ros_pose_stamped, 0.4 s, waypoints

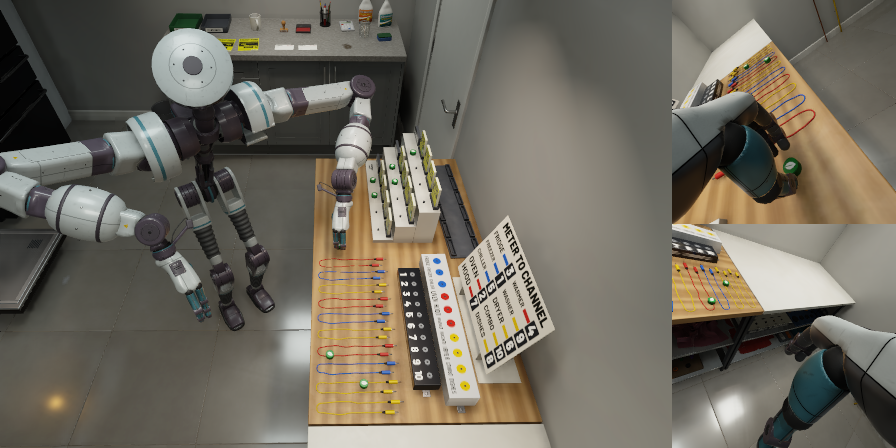R 579 -308 1097, 0 0 -100, 100 0 0, 119, tips 21 -14 152, 30 130 154, 6 130 155. L 508 295 893, 3 -2 -100, -81 58 -3, 37, tips 21 -30 153, 29 -87 154, 5 -87 154. Base. Camera 1394 -394 2194, -54 41 -73, 59 81 1
right_pose: {position: {x: 0.5792, y: -0.3081, z: 1.0969}, orientation: {x: 0.708, y: 0.707, z: -0.001, w: 0.000}}
right_gripper: {position: 0.1190}
right_thumb: {thumb_x: 0.0213, thumb_y: -0.0136, thumb_z: 0.1519}
right_index: {index_x: 0.0300, index_y: 0.1296, index_z: 0.1536}
right_middle: {middle_x: 0.0057, middle_y: 0.1303, middle_z: 0.1545}
left_pose: {position: {x: 0.5078, y: 0.2954, z: 0.8925}, orientation: {x: -0.459, y: 0.889, z: -0.014, w: 0.010}}
left_gripper: {position: 0.0369}
left_thumb: {thumb_x: 0.0211, thumb_y: -0.0296, thumb_z: 0.1529}
left_index: {index_x: 0.0294, index_y: -0.0870, index_z: 0.1541}
left_middle: {middle_x: 0.0053, middle_y: -0.0868, middle_z: 0.1541}
base: {forward: 0.0000, left: 0.0000, turn_left: 0.000}

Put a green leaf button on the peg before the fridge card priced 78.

right_pose: {position: {x: 0.5785, y: -0.3078, z: 1.0971}, orientation: {x: 0.708, y: 0.707, z: 0.000, w: 0.000}}
left_pose: {position: {x: 0.5081, y: 0.2937, z: 0.8871}, orientation: {x: -0.458, y: 0.889, z: -0.016, w: 0.011}}
left_thumb: {thumb_x: 0.0210, thumb_y: -0.0307, thumb_z: 0.1529}
left_index: {index_x: 0.0294, index_y: -0.0859, index_z: 0.1541}
left_middle: {middle_x: 0.0053, middle_y: -0.0853, middle_z: 0.1541}
